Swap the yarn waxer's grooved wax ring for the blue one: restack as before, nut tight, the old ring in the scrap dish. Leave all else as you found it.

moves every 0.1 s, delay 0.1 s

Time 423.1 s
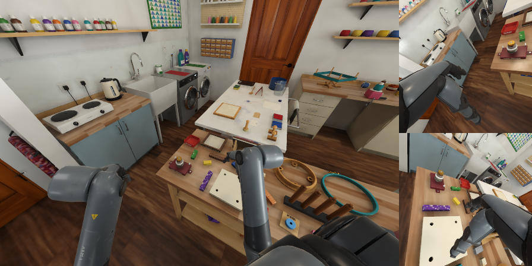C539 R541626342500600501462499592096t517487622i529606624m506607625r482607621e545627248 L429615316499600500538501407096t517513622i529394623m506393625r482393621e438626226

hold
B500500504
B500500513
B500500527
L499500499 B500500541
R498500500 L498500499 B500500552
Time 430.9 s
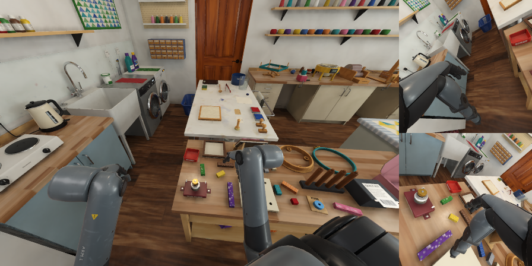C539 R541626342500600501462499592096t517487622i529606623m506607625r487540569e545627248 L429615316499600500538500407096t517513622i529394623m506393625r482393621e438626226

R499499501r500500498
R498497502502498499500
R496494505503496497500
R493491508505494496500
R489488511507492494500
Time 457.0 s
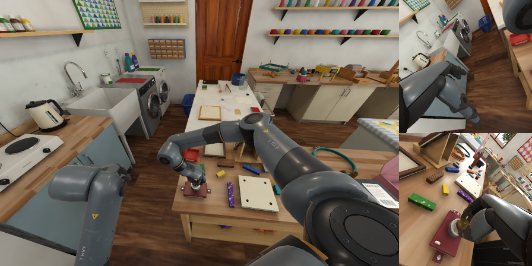C539 R497648342500600500599500510022t517527623i525566624m506565624r486543557e547558331 L429615316499600500538500407096t517513622i529394623m506393625r482393621e438626227

R500499501500440501500
R500499501500440500500
R499499500500440500500 L500500500
R499499500500440501500e528469496
R499499500500440501500t503514497i500494499
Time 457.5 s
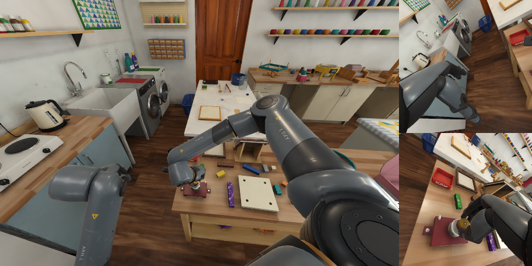C539 R497648342501600500534500594022t516527623i525566624m506565623r486543557e558544331 L429615316500600500538500407096t517513622i529394623m506393625r482393621e438626226

R499499500500440501500e538477490
R499499500500440501500t502509498i500496499m500497499
R499499500500441501500t500502500i500499500m500499500
R499498500500449501500t499499500i500501500m500501500e517484490
R499498500500471501500t499499500i500501500m500502500
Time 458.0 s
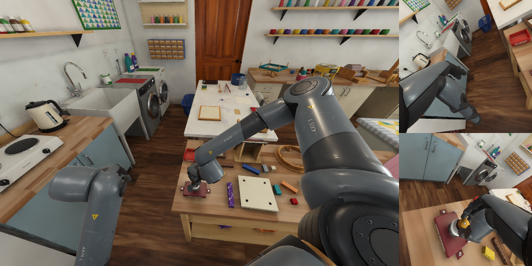C539 R497648341500600500432500573023t516526623i525566625m506566624r486543557e572533325 L429616316499600500538501407096t517513622i529394623m506393625r482393621e438626226

R499499500500491501500t499498500i500502500m500503500
Rt500498499i500503500m500503500
Rt500493499i501508500m500507500r500499503
Rt501492500m500507501r500499505
Rt501495501i501506500m500506501r500499505
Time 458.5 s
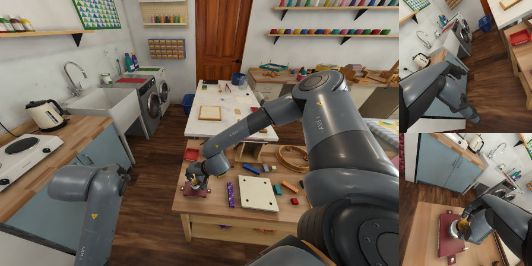C539 R497648341499600500421499561035t516520623i526572625m506572624r487542558e573532325 L429615316499600500538501407096t517513622i529394623m506393625r482393621e438626227

R501501500r500499505
R502502500r500499504
Rr500499504
hold
hold
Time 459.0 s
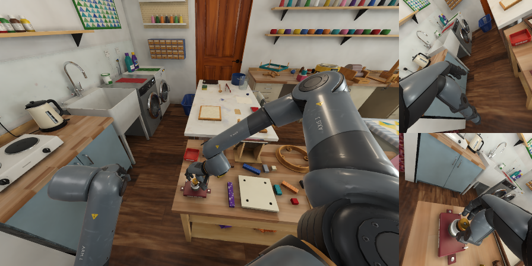C539 R497648341499600500421499561043t517517624i526576625m506576625r487541566e574532325 L429615316499600500538500407096t517513622i529394623m506393625r482393621e438626226

R500500500499525499500
R500500500499550499500e497525507
R500500500500560499500
R498500500501561500500
R499500500501561499500
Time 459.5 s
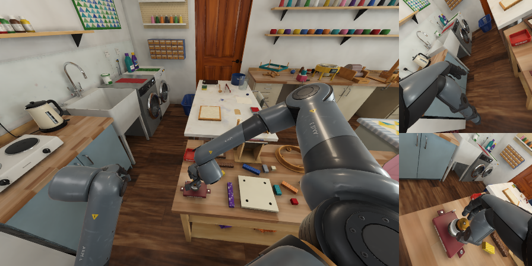C539 R497649342500600499477501597043t517517624i526576625m506576625r487541566e568544329 L429616316499600500538501407096t517513622i529394623m506393625r482393621e438626226

R500500500500561499500
R500500500500561499500
R501500499500562499500
R501500499500561499500
R501500500500560499500
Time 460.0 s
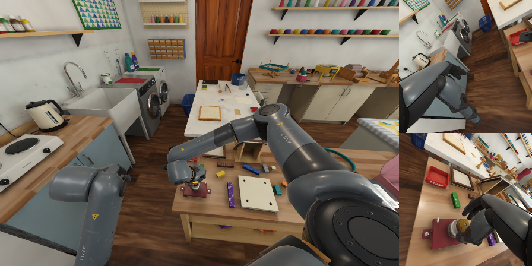C539 R498649342499600500579501562043t517517624i526576625m506576625r487541566e553559331 L429616316499600500538501407096t517513622i529394623m506393625r482393621e438626226

R500500500500560499500e487523497
R501501500500561499500e489513498
R501500500500560500500
R500499501500560500500
R501500500500560500500
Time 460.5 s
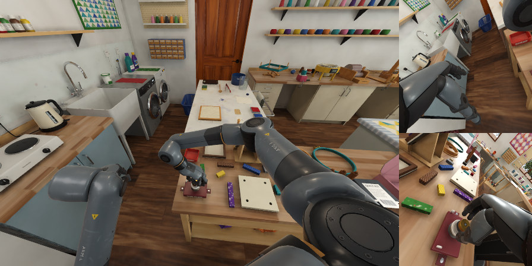C539 R498648342500600500590500456043t517517624i526576625m506576625r487541566e550568329 L429615316499600500538500407096t517513622i529394623m506393625r482393621e438626226

R501500499500560500500
R501500499500560500500
R501500500500560500500
R501500500500560499500
R501500499501561500500
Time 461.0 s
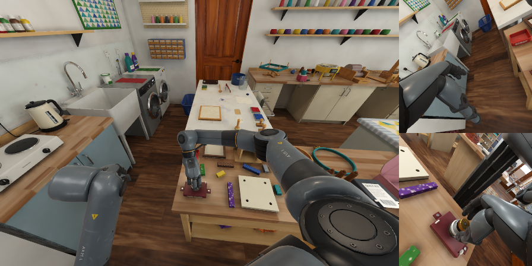C539 R498648342500600500500500400043t517517624i526576625m506576625r487541566e567576325 L429615316500600500538500407096t517513622i529394623m506393625r482393621e438626226

R500500499501561500500
R500499499501560500500
R500499499501560500500
R499499499501559500500t500504500i500497500m500497500
R499500499501549501500t500509500i499492500m500491500
